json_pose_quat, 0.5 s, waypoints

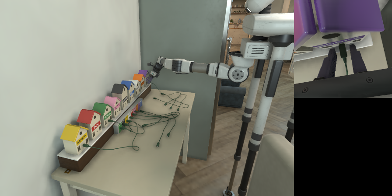R 908 -373 114, 50 0 -86, 1 -100 1, 28. Base. Camera 381 1132 642, 32 -86 -40, -94 -33 -3
{"arm": {"position": [0.908, -0.373, 0.114], "rotation": [0.002, 0.965, 0.006, 0.260], "gripper": 0.028}, "base": [0.000, 0.000, 0.000]}

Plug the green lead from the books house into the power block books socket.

{"arm": {"position": [0.860, -0.350, 0.136], "rotation": [-0.018, 0.962, 0.082, 0.261]}}
